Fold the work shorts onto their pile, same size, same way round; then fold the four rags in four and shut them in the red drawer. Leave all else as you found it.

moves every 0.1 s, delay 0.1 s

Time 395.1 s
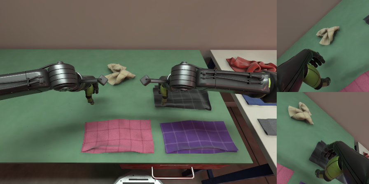C552 R527617336500599489500511599046t515516625i521577626m504577625r488578622l472580609e605563299 L452617336500599490500490401047t515484624i521422625m504422625r487422621l472420609e385557284 E500552

B502545499
B502538500
L502498498500500500500 B502530500
B501521500
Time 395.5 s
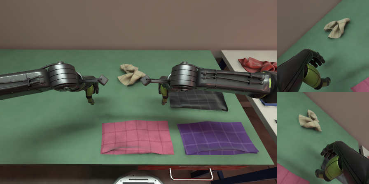C552 R527617336500599489500511599046t515516625i521577626m504577625r488578622l472580609e603563299 L452618336500599490500490401047t515484624i521422625m504422625r487422621l472420609e383557284 E500552

B501512500
hold
hold
hold
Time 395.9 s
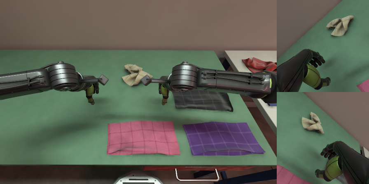C552 R527617336500599489500511599046t515516625i521577626m504577625r488578622l472580609e602563299 L452617336500599490500490401047t515484624i521422625m504422625r487422621l472420609e382557284 E500552

hold
hold
hold
hold
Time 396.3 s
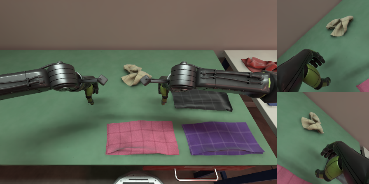C552 R526617336500599489500511599046t515516625i521577626m504577625r488578622l472580609e602563299 L452617336500599490500490401047t515484624i521422625m504422625r487422621l472420609e382557284 E500552

hold
L502497507501504500500
L503496516502508500500
L505495527502512500500
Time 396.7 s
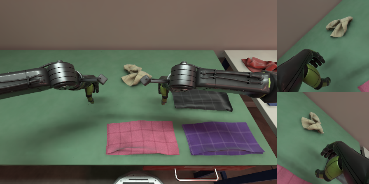C552 R526617336500599489500511599046t515516625i521577626m504577625r488578622l472580609e601563299 L452617338500600491496491401047t515484624i521422625m504422625r487422621l472420609e382557284 E500552

L508495534503515500500
L510496536504516499500
L512498536504517499500
L514499535503517499500e517498518
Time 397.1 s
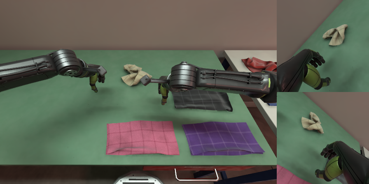C552 R526617336500599489500511599046t515516625i521577626m504577625r488578622l472580609e601563299 L456616355499600495470495405047t515484624i521422625m504422625r487422621l472420609e387557290 E500552

L516501535502517499500
L519503535502517499500
L522507534502517499500
L525510534502517499500
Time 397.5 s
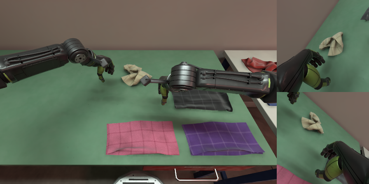C552 R526618336500599489500511599046t515516625i521577626m504577625r488578622l472580609e601563299 L464618371499600498447498415047t515484624i521422625m504422625r487422621l472420609e397558299 E500552

L526512533502517499500
L523511526502514500500
L518508517501509500500
L509504507501505499500
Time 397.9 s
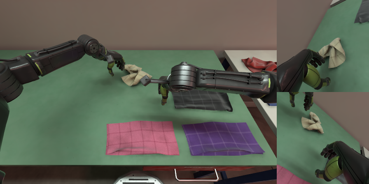C552 R526618336500599489500511599046t515516625i521577626m504577625r488578622l472580609e601563299 L473623383499600499431499428047t515484624i521422625m504422625r487422621l472420609e411563307 E500552

L503500501
hold
hold
L503501501500496500500
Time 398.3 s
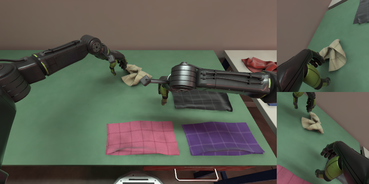C552 R526617336500599489500511599046t515516625i521577626m504577625r488578622l472580609e601563299 L474623384500600500430501429047t515484624i521422625m504422625r487422621l472420609e412564307 E500552

L507503504500492500500
L511506506500488500500
L512509506500484500500e516498507
L510512505501483501500e515498506
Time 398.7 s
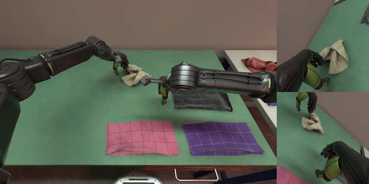C552 R526618336500599489500511599046t515516625i521577626m504577625r488578622l472580609e601563299 L478626386500600500440500420047t515484624i521422625m504422625r487422621l472420609e415564309 E500552

L507513504501484500500
L504515501500488500500
L501517499500492500500
L500515498
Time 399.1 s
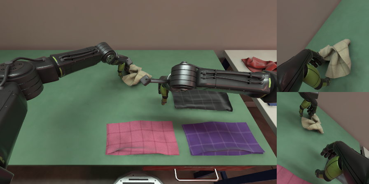C552 R526617336500599489500511599046t515516625i521577626m504577625r488578622l472580609e601563299 L480632388500600500458500409047t515484624i521422625m504422625r487422621l472420609e420564310 E500552

L499511499
L499505499
hold
hold
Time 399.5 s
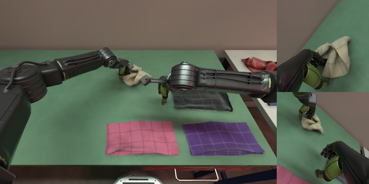C552 R526617336500599489500511599046t515516625i521577626m504577625r488578622l472580609e601563299 L480637388500600500460500408047t515484624i521422625m504422625r487422621l472420609e421567310 E500552

hold
L500499501t500495500i500505500m500505500r500505500l500505500
L501499503
L502499503i500505500
L501499503t500494499m500501500
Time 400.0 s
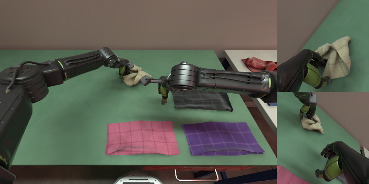C552 R526617336500599489500511599046t515516625i521577626m504577625r488578622l472580609e601563299 L481637389500600500460500409039t515480624i521427625m505426625r487427621l472424609e422567311 E500552

L500501501t500501500i500499500r500501500l501502500
L499503500t500495500i500503500m500502500r500505500l500506500
L500504499t500501500i500500501m499501500r500500501l501500500
L500504499t500501500i500501500r500499500l500498500
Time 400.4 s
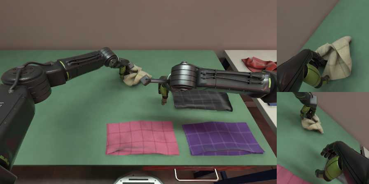C552 R526617336500599489500511599046t515516625i521577626m504577625r488578622l472580609e601563299 L481638390500600500460500409034t515477624i521428625m505428625r487430621l472428609e424568311 E500552

Li500499500
hold
hold
L500500498
L500501498
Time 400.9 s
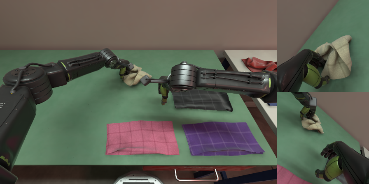C552 R526617336500599489500511599046t515516625i521577626m504577625r488578622l472580609e601563299 L481640390500600500460500409036t515479624i521428625m504428625r487427621l472425609e424569311 E500552

L500503498
L499504499
L499504499
L500502499
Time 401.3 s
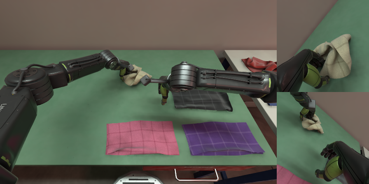C552 R526617336500599489500511599046t515516625i521577626m504577625r488578622l472580609e601563299 L481642390500600500460500408036t515479624i521428625m504428625r487427621l472425609e425570310 E500552

hold
L500499498
hold
hold
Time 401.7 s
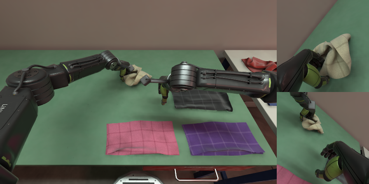C552 R526617336500599489500511599046t515516625i521577626m504577625r488578622l472580609e601563299 L481642390500600500460500409036t515479624i521428625m504428625r487427621l472425609e425571310 E500552

L499499499
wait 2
L500499499
L500500499
hold
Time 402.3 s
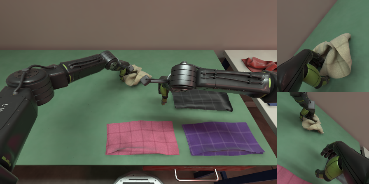C552 R526617336500599489500511599046t515516625i521577626m504577625r488578622l472580609e601563299 L481642390500600500460500409036t515479624i521428625m504428625r487427621l472425609e425571310 E500552

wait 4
L499500498
hold
hold
Lt500495500i500505500m500505500r500505500l500505500
hold
L499500498i500506500l500505500
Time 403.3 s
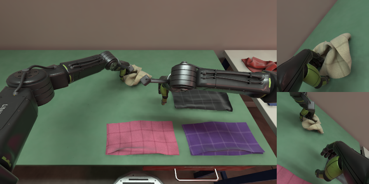C552 R526617336500599489500511599046t515516625i521577626m504577625r488578622l472580609e601563299 L481642390500600500460500409035t515478624i521428626m504429625r487428621l472426609e425571311 E500552

Lt500496500i500506500m500505500r500505500l500505500
Li500506500m500505500l500505500
Lt500497500i500506499r500505500l500505500
Lt500496500i500507499m500505500r500505500l500506500
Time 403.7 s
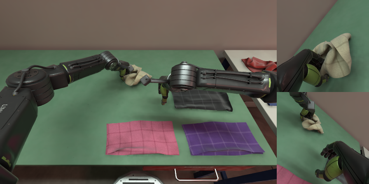C552 R526617336500599489500511599046t515516625i521577626m504577625r488578622l472580609e601563299 L481642390500600500460501409022t515472624i521435626m504436625r487435621l472434609e425571310 E500552

Li500506500m500505500r500505500l500506500
Lt500496500m500505500r500505500l500506500
Lt500496500i500504500m500505500r500505500l500506500
Lt500495500i500506500m500505500r500505500l500506500
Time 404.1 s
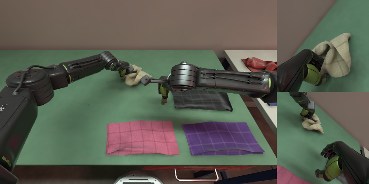C552 R526617336500599489500511599046t515516625i521577626m504577625r488578622l472580609e601563299 L481642390500600500460500408014t515470624i521441626m504441625r487441621l472440609e425571311 E500552

Lt500496500i500506500m500505500r500505500l501506500
L500500498t500495500i500506500m500505500r500505500l501506500
Lt500495500i500507499m500505500r500505500l501506500
Lt500495500i500507498m500506500r500505500
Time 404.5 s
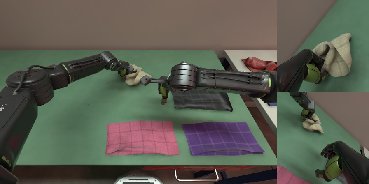C552 R526617336500599489500511599046t515516625i521577626m504577625r488578622l472580609e601563299 L481642390500600500460500408002t515465625i521447626m503447626r487448622l472448610e425571311 E500552

Lt500494500m501505500r500505500
Lt500497499i499503499m501502499
Lt500492497i499505498m501503498
Lt501487496i499508497m500504498
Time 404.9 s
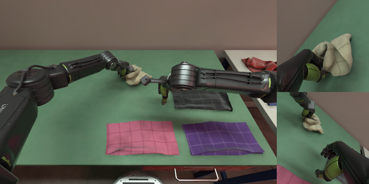C552 R526617336500599489500511599046t515516625i521577626m504577625r488578622l472580609e601563299 L481642390500600500460500408000t515464625i522449626m504450626r487453622l473451610e425571311 E500552

Lt501486496i499509497m500505498
hold
L499500498
hold
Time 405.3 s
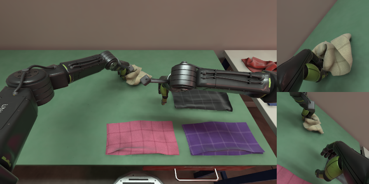C552 R526617336500599489500511599046t515516625i521577626m504577625r488578622l472580609e601563299 L481642390500600500460500409000t515463625i522450626m504451626r487453622l473451610e425571311 E500552

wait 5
L499500498
hold
hold
hold
hold
L499500497
hold
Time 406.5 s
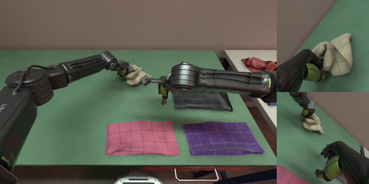C552 R526617336500599489500511599046t515516625i521577626m504577625r488578622l472580609e601563299 L481642390500600500460500409000t515464625i522450626m504451626r487453622l473451610e424571310 E500552

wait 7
Lt502482494i498510496m501505497
Lt502480493i498511496m501506497
hold
hold
hold
hold
L499493498
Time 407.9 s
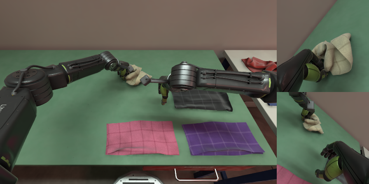C552 R526617336500599489500511599046t515516625i521577626m504577625r488578622l472580609e601563299 L480642389500600500460500409000t515464625i521450625m504451626r487453622l473451610e424571310 E500552

L497484496500499500500e494489501
L495475494
L493470492501497499500
L491469489501495498500
